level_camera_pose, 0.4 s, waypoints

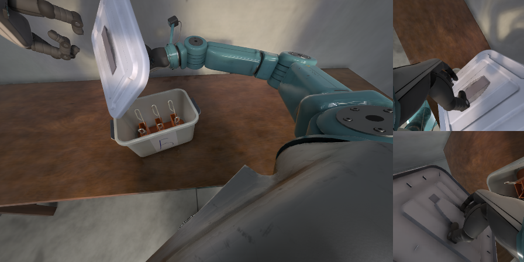R -205 140 334, -63 -57 -53, -70 71 6, 22, tips 17 21 106, 17 73 107, 6 44 70. L -237 117 311, 63 58 52, 70 -71 -7, 19, tips 17 -23 107, 17 -70 108, 6 -44 74. Base. Head -40 54. Camera 490, 0 81 58, 100 0 0
R449535334437443447430571506022t500500500i500500500m500500500 L441529328563558552570429493019t500500500i500500500m500500500 B500500500 E500500

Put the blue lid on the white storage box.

R448535334437443447430571506019t500502500i500497499 Lt499500500i499499499
